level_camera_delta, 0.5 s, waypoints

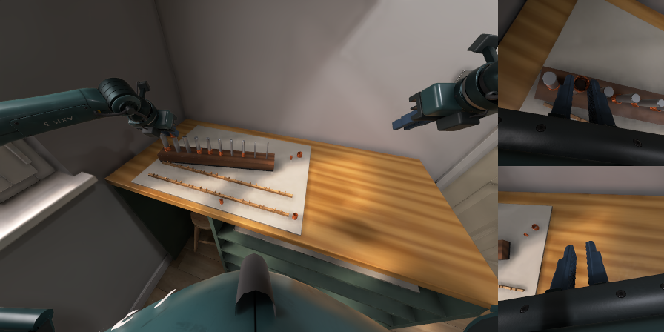R 360 186 351, 2 76 64, 100 0 -2, 15. L -265 295 497, 7 78 62, 99 -1 -10, 19. Base. Head 1 42. Camera 418, 0 67 74, 100 0 0

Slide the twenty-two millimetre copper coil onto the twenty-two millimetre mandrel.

R499500500 L500513500499501500481 B500500500
